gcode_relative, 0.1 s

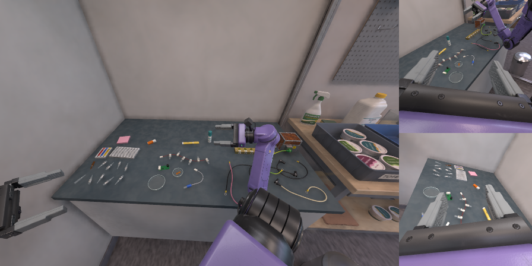R 356 -488 279, 88 43 -18, 46 -76 45, 70. L 507 32 327, -22 -96 -18, -91 27 -31, 94. Base. Camera 107 -66 658, 51 -61 -61, -76 -65 0

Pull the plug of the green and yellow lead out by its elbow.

T1 G91 G1 X-14.7 Y-18.7 Z-9.7 A-2.2 B1.4 C-3.1 S58.5
